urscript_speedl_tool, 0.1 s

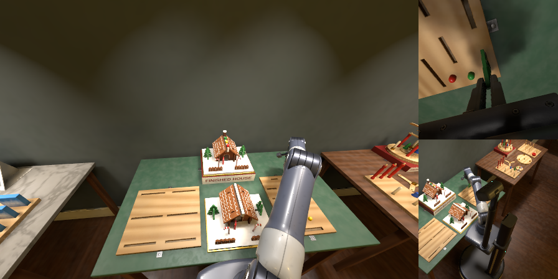R 533 684 612, 24 97 2, -8 0 100, 11. Base. Camera 782, 0 59 81, 100 0 0

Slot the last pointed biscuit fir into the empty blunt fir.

speedl(in_tool([0.000, 0.000, 0.000, 0.00, 0.00, 0.00]), a=5)
rq_move(240)
set_base([0.000, 0.000, 0.00])
